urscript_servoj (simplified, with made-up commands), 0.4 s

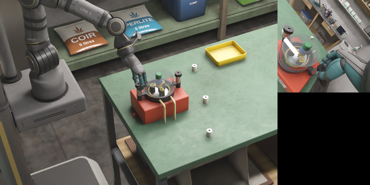R joints 74 -8 35 120 -31 43 64, 326 -288 140, 0 0 -100, 12 -99 0, 19, tips 13 22 104, 20 54 105, 6 54 106. Torso joints 498. Base. Camera -146 -1448 1173, 29 70 -65, 91 -41 -5
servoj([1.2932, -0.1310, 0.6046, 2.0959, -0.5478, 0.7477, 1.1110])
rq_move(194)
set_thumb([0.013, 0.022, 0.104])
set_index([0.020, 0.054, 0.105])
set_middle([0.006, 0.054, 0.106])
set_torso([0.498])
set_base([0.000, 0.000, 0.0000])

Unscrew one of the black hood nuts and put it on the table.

servoj([1.2829, -0.1489, 0.5802, 2.0327, -0.4920, 0.8084, 1.0342])
rq_move(242)
set_thumb([0.013, 0.026, 0.103])
set_index([0.020, 0.052, 0.105])
set_middle([0.005, 0.050, 0.104])
set_base([0.000, 0.000, -0.0001])
